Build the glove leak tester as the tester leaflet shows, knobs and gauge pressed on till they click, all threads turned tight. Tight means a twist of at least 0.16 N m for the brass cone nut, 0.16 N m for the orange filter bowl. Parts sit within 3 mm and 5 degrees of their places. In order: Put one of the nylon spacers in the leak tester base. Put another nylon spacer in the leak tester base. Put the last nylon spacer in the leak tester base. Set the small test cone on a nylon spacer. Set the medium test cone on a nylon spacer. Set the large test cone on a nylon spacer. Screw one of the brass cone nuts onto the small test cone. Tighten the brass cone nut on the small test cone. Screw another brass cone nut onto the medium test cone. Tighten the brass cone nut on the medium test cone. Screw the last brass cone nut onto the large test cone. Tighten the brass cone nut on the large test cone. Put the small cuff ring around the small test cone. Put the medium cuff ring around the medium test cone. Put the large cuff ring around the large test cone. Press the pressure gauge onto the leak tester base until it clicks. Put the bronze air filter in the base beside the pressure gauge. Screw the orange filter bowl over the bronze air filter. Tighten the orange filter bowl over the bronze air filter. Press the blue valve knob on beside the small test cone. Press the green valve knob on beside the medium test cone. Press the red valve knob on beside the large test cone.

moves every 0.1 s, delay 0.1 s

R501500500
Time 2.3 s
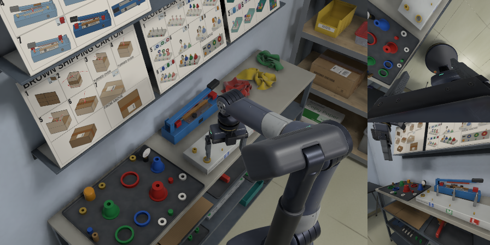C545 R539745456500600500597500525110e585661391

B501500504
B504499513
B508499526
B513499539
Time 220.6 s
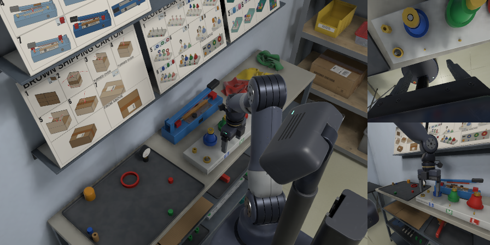C545 R552789505500600500564500577090e560669448

R451507483499498500500
R450507485499498500500
R449507485500498501500
R451507485500498501500
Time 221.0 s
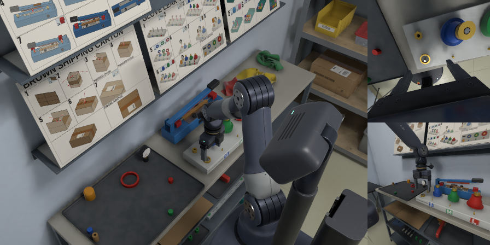C545 R531792497501600500562500578090e551670446

R451507485500498501500
R450507485500498501500
R450507484500498500500
R450507485500498500500
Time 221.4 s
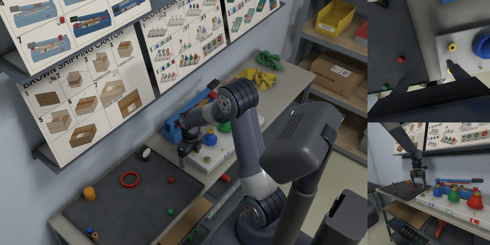C545 R506796489500600500559500581090e539673446

R450507485500498501500
R450507485499498501500
R451507485499498501500
R451507485500498501500
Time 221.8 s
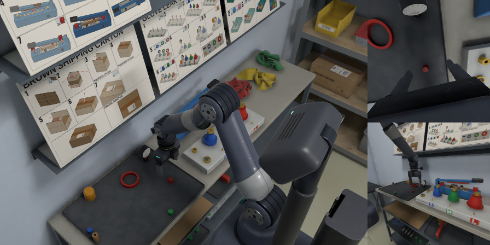C545 R484799482501600500557500582090e527679445

R452507485500498501500
R454507485500498501500
R460506487500498500500
R471503491
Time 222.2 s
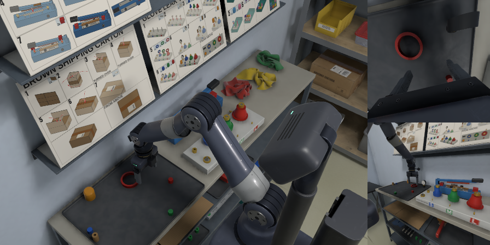C545 R463802475500600500554500584090e515686443

R482502494500499501500
R492501497
hold
hold
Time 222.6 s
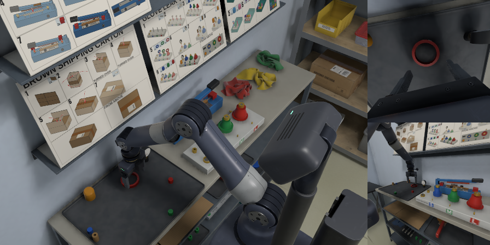C545 R453804472500600500553500585090e509690441

hold
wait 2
R502498501
R503498501
R502499500
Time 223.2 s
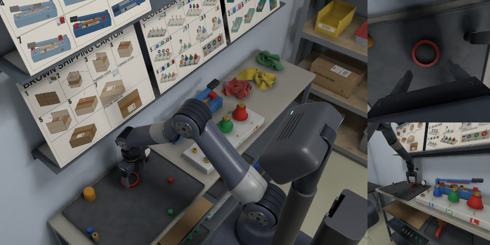C545 R453804473500600500553500585090e509690441

hold
hold
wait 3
R497506503
R493513505
